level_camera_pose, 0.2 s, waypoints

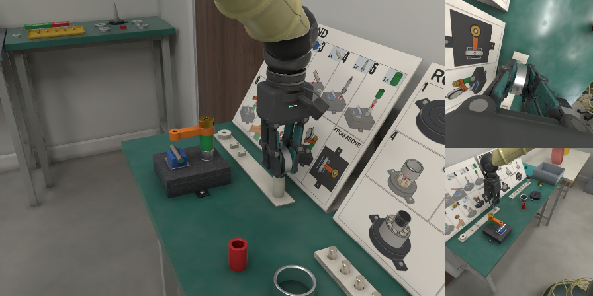R 101 379 651, 0 100 0, -92 0 -38, 21. Camera 460, 0 48 88, 100 1 0
R525595413500600500408500462021

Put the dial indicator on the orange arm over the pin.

R525590413500600500408500461011
